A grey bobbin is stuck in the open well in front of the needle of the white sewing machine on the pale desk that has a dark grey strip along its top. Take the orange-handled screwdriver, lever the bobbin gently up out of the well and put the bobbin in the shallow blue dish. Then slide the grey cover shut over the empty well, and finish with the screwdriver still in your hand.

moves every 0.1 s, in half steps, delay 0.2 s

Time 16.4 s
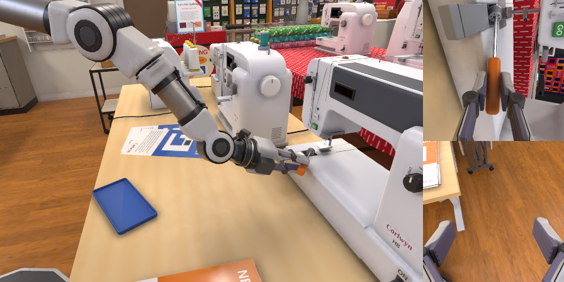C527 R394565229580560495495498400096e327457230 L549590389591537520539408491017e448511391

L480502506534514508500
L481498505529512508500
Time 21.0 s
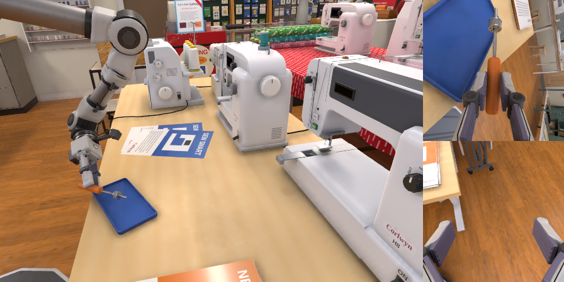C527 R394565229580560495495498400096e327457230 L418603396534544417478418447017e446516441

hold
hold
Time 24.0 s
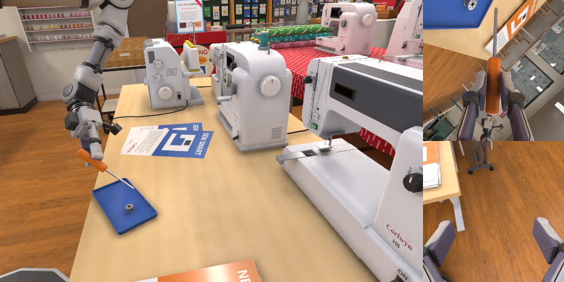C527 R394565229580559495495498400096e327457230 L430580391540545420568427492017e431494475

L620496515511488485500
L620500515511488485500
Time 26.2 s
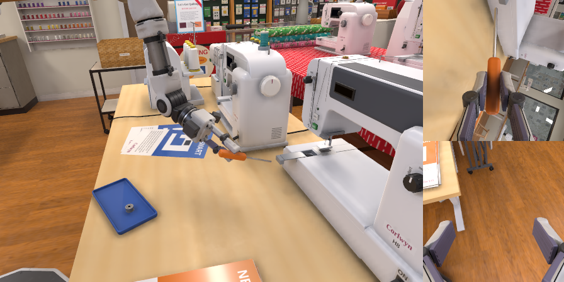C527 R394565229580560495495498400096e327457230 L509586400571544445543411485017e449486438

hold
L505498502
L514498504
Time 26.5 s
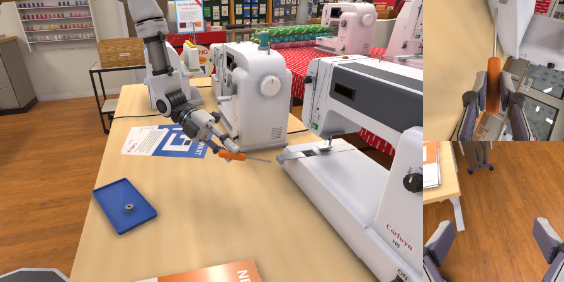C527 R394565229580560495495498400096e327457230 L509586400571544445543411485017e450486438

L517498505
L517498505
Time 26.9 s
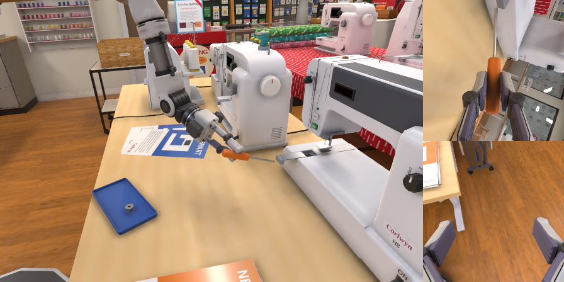C527 R394565229580560495495498400096e327457230 L512586400571544445543411485017e450487437

L518496504
L522496505
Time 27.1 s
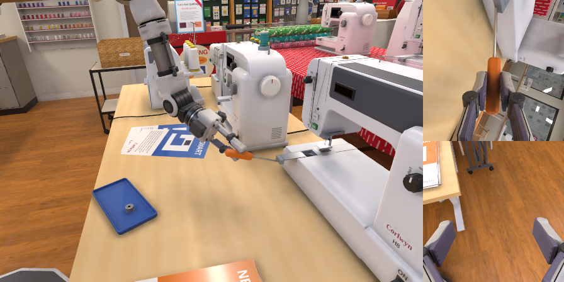C527 R394565229580560495495498400096e327457230 L514586401571544445543411485017e450487437

L521498507501498498500
L521498507
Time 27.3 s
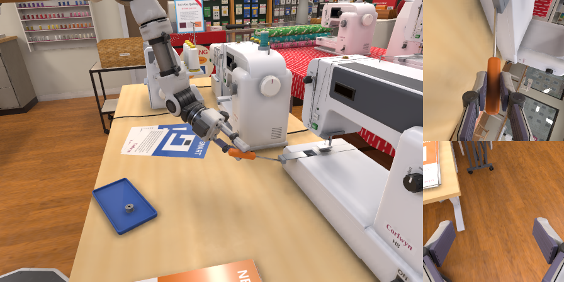C527 R394565229580560495495498400096e327457230 L516586401571544445543411485017e450488436

L517496505
L518496504
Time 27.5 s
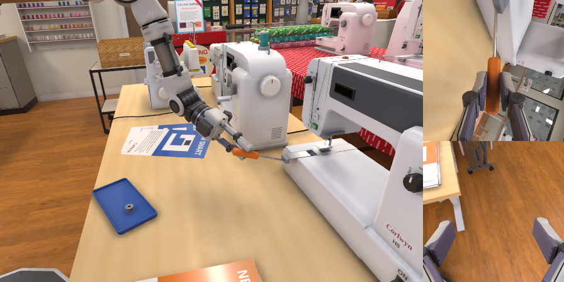C527 R394565229580560495495498400096e327457230 L518586402571544445543411485017e450489435

L512496503
L510498502
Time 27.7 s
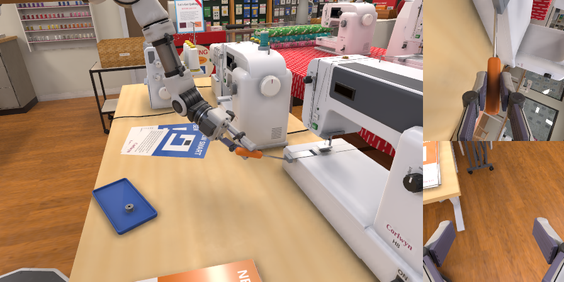C527 R394565229580560495495498400096e327457230 L520586402571544445543411485017e450489435

hold
hold
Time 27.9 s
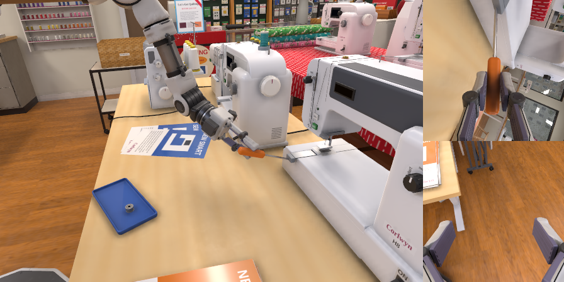C527 R394565229580560495495498400096e327457230 L522586402571544445543411485017e451490434

L490496498
L480494496
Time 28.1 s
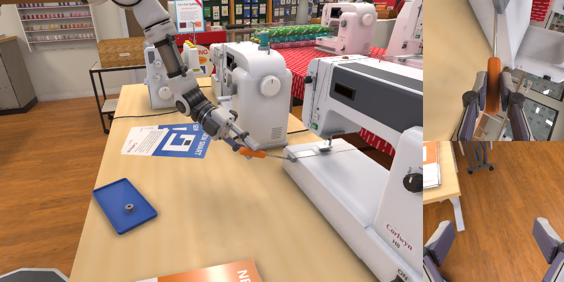C527 R394565229580560495495498400096e327457230 L522586403572544445543411485017e451490434

L464490493
L449488491500502500500
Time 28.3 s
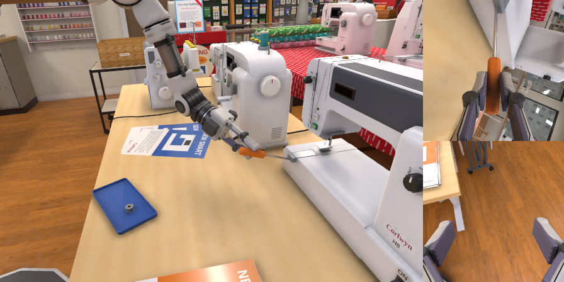C527 R394565229580560495495498400096e327457230 L522586402572543446542411485017e451490434

L438484486
L435484485
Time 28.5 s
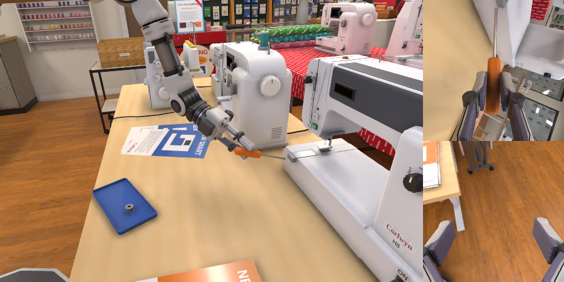C527 R394565229580560495495498400096e327457230 L518585402572544446542411485017e450488435

L442484483
L453484488
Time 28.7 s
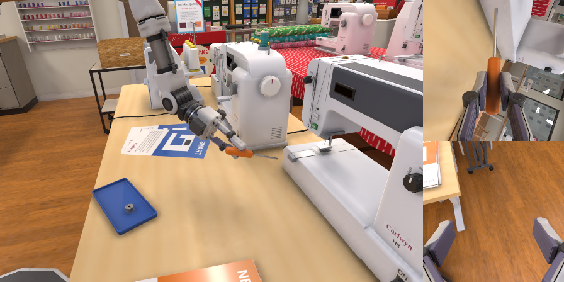C527 R394565229580560495495498400096e327457230 L512584400572544445542411484017e450486438

L473490492
L488494497
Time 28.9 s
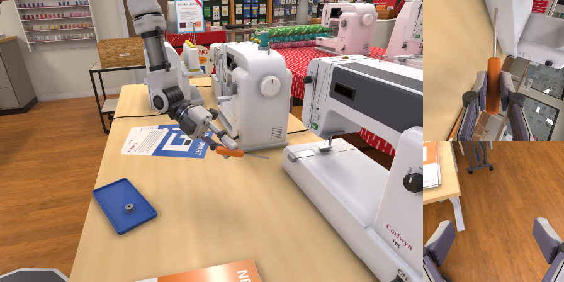C527 R394565229580560495495498400096e327457230 L507583399571544445542411484017e449483440

hold
hold
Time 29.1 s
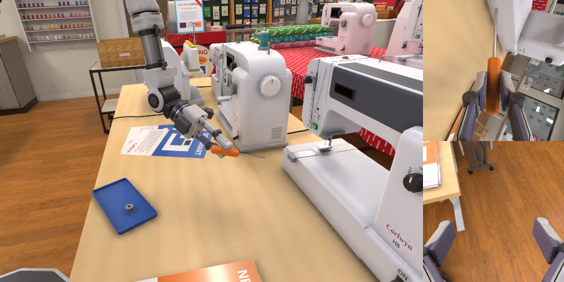C527 R394565229580560495495498400096e327457230 L505582398571544445542411484017e448482441

hold
hold
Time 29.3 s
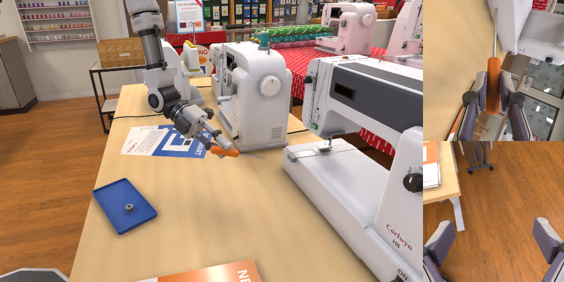C527 R394565229580560495495498400096e327457230 L505582398571544445542411484017e448482441

hold
hold
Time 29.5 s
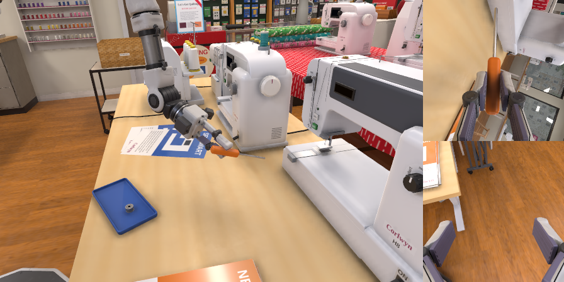C527 R394565229580560495495498400096e327457230 L505582398571544445542411484017e448482441

hold
hold
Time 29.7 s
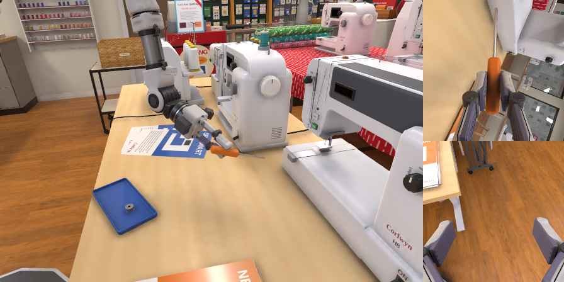C527 R394565229580560495495498400096e327457230 L505582398571544445542411484017e448482442

hold
hold
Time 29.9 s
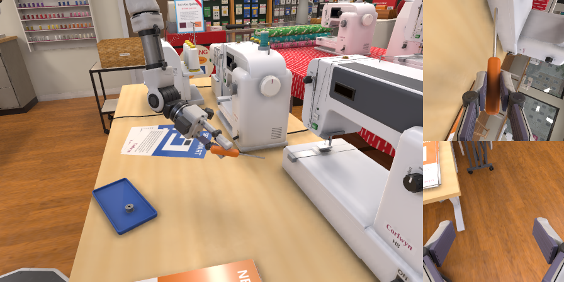C527 R394565229580560495495498400096e327457230 L505582398571544445542411484017e448482442

done
